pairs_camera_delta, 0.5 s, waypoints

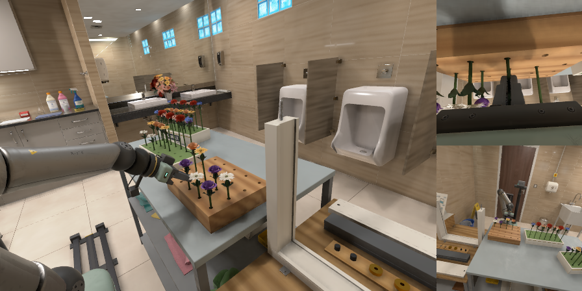R -100 105 688, 71 35 61, -57 -24 79, 5. Base. Camera 566, -10 -93 -35

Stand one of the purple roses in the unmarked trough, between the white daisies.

position x=-17 y=-57 z=-3 rotation rx=+0.1 ry=+0.0 rz=-0.1 grip=-5
